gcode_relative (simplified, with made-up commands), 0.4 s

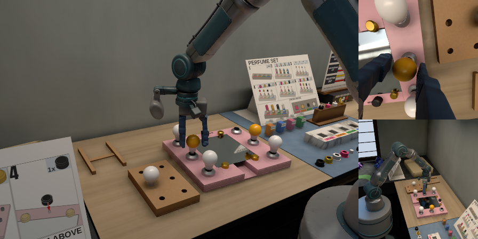R 538 198 84, 0 0 -100, 38 92 0, 54. Base. Camera -196 572 514, 83 -40 -39, -42 -91 4

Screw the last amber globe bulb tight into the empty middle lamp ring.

G91 G1 X-21.6 Y-3.6 Z-0.1 A0.2 B-0.1 C51.4 S53.7
